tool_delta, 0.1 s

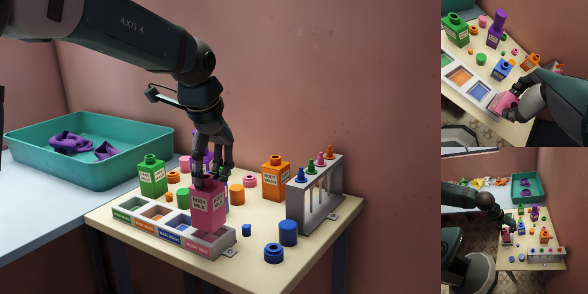R -48 331 701, -23 95 -23, 58 32 75, 34, tips 15 21 124, 24 69 125, 7 71 125. Base. Camera 1269, -3 35 93, 100 7 0

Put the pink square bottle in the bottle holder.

R501500501500500499485t501518496i499491498m500490497 B500500500
